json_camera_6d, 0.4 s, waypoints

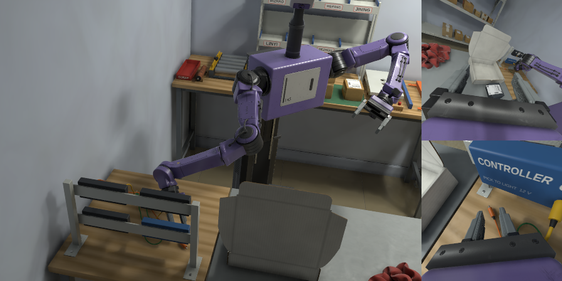R -115 322 1643, 26 95 -16, -91 19 -36, 34. L 597 -71 1709, -64 58 -50, -76 -59 28, 94. Base. Camera 1222, 4 -84 -53
{"right": {"position": [-0.115, 0.322, 1.643], "rotation": [0.317, -0.238, -0.918, -0.912, 0.189, -0.364], "gripper": 0.034}, "left": {"position": [0.597, -0.071, 1.709], "rotation": [0.134, -0.560, -0.818, -0.756, -0.591, 0.281], "gripper": 0.094}, "base": [0.000, 0.000, 0.000]}

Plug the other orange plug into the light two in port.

{"right": {"position": [-0.111, 0.331, 1.645], "rotation": [0.325, -0.238, -0.915, -0.908, 0.194, -0.372], "gripper": 0.034}, "left": {"position": [0.597, -0.071, 1.709], "rotation": [0.134, -0.560, -0.817, -0.756, -0.591, 0.282], "gripper": 0.094}, "base": [0.000, 0.000, 0.000]}
